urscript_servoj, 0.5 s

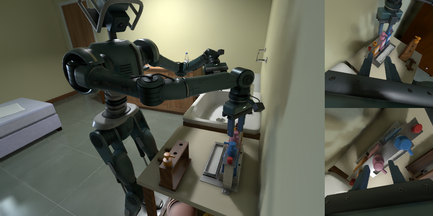R joints 81 3 -77 44 -106 92 69, 601 -48 173, 1 -1 -100, -49 -87 0, 46. L joints 35 54 -23 112 -89 62 -27, 496 181 285, 42 -73 -53, -87 -49 -1, 30. Torso joints 446. Base. Camera 636 -655 546, -45 79 -42, 88 46 -8
servoj([1.4119, 0.0467, -1.3461, 0.7641, -1.8453, 1.6022, 1.2113]) # right
rq_move(148) # right
servoj([0.6037, 0.9396, -0.4018, 1.9545, -1.5507, 1.0883, -0.4626]) # left
rq_move(186) # left
set_torso([0.446])
set_base([0.000, 0.000, 0.0000])

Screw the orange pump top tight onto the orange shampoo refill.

servoj([1.4406, 0.3085, -1.3786, 1.2419, -1.9093, 1.5949, 1.1353]) # right
rq_move(69) # right
set_base([0.000, 0.000, -0.0001])
